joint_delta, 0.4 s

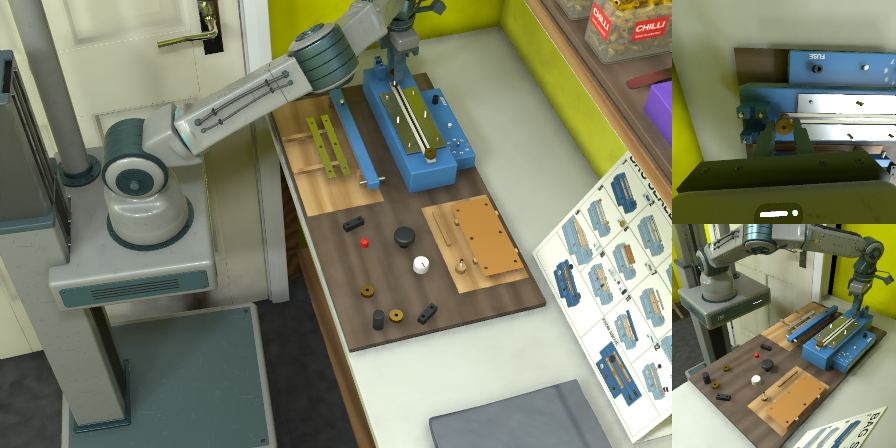R joints 4 61 65 75 -55 77 -132, 602 290 122, 0 -1 -100, 21 -98 1, 24. Torso joints 467. Camera 217 -1179 1383, 11 64 -76, 98 -17 0

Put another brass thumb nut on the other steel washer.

R504503498506499490504477
